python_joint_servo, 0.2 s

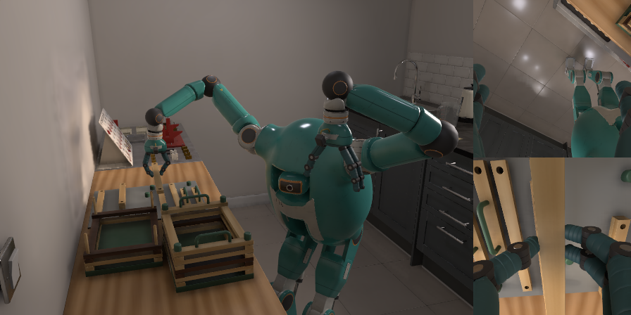R joints 57 134 -53 110 122 -67 32, 339 -539 966, 3 -3 -100, 85 -53 4, 19, tips 0 -19 145, 12 18 146, -12 18 146. L joints 140 92 -77 103 -58 115 -41, 399 313 1169, 0 0 -100, 0 -100 0, 126, tips 0 75 145, 12 -74 147, -12 -74 147. Torso joints 412. Base. Camera 1289 823 1552, -69 -65 -31, -68 73 -2
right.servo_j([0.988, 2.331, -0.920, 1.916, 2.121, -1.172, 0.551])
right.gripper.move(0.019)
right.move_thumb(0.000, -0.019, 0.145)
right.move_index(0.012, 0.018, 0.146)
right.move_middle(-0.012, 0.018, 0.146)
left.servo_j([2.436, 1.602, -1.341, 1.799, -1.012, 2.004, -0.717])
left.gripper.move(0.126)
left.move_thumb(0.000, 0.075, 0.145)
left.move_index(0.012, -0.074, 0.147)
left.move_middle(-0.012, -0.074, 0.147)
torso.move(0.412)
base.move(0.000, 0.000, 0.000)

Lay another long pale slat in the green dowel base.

right.servo_j([0.945, 2.224, -0.720, 1.918, 2.062, -1.270, 0.724])
right.gripper.move(0.005)
right.move_thumb(0.000, 0.009, 0.130)
right.move_index(0.012, -0.005, 0.137)
right.move_middle(-0.012, -0.006, 0.136)
